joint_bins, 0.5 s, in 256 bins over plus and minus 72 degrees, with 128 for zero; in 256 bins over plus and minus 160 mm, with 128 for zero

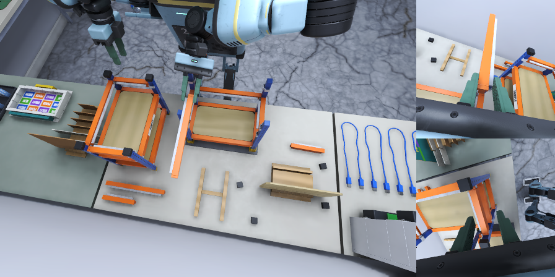R joints 153 65 -95 139 -68 95 -17, 332 -255 328, 21 -1 -98, -98 -2 -21, 39. L joints 147 17 -104 131 -120 86 124, 453 20 323, 82 -7 -57, 2 -99 14, 25. Torso joints 435. Base. Camera 754 161 834, -33 -11 -94, -18 98 -5

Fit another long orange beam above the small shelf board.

128 128 128 128 128 128 128 91 128 128 128 128 128 128 128 0 128 157 162 128
